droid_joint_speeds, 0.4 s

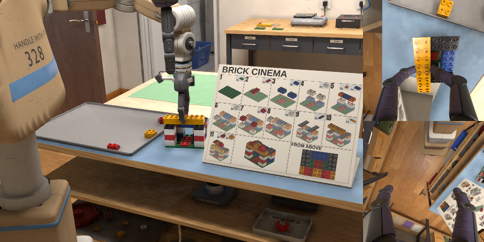R joints 136 14 -109 91 -83 44 72, 375 -164 410, 0 0 -100, 0 100 0, 126, tips 0 -74 146, 0 74 147. L joints 89 39 -109 84 -70 1 30, 421 336 104, -1 0 -100, 24 97 0, 25, tips 0 20 145, 0 -21 146. Torso joints 638. Base. Camera 361 -989 594, 4 93 -36, 100 -6 -5

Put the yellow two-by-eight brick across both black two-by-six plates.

[0.00, 0.00, 0.00, 0.00, 0.00, 0.00, 0.00, 0.00, 0.000, 0.000, 0.000, 0.000, 0.000, 0.000, -0.03, -0.01, -0.01, -0.03, 0.03, -0.01, -0.02, 0.92, 0.000, 0.000, 0.000, 0.000, 0.000, 0.000, 0.000, 0.000, 0.000, 0.000]
